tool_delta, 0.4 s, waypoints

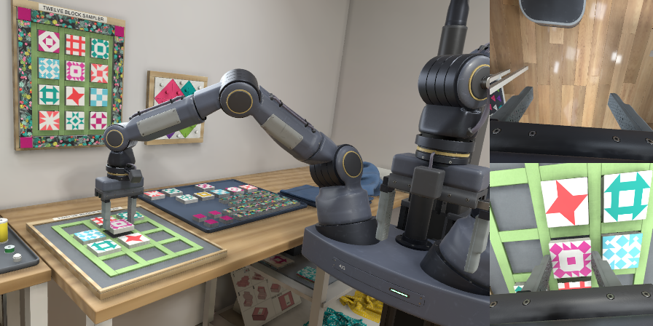R -292 373 943, 0 100 0, -70 0 -72, 56. L 267 192 499, 0 100 0, 70 0 -71, 110. Base. Camera 421, 2 19 98, 100 -9 0

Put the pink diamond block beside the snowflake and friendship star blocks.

R499500514500500500515 L500500500500500500500 B500500500
